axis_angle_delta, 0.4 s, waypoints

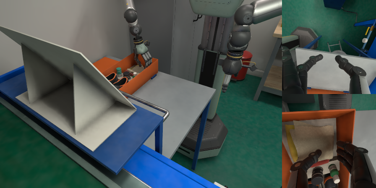R 383 -301 91, 0 20 -98, 0 98 20, 40, tips 0 -29 145, 23 28 147, 0 28 146, -23 28 147. L 483 243 184, 0 -1 -100, 100 9 0, 32, tips 0 26 145, 23 -102 130, 0 -24 147, -23 -103 129. Base. Camera 1274 372 711, -62 -49 -61, -59 80 -5

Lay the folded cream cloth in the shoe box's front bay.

right position: 0.3 -1.3 5.6; rotation: -1.00 0.04 -0.01 7.4; gripper: 4.7; thumb: 0.0 -0.4 0.0; index: 0.0 0.4 0.0; middle: 0.0 0.4 0.0; ring: 0.0 0.4 0.0
left position: 0.0 0.0 0.0; rotation: -0.98 -0.17 -0.08 0.1; gripper: 3.2; thumb: 0.0 0.0 0.0; index: 0.0 -0.1 -0.1; middle: 0.0 0.0 0.0; ring: 0.0 0.0 0.0
base: 0.0 0.0 0.0
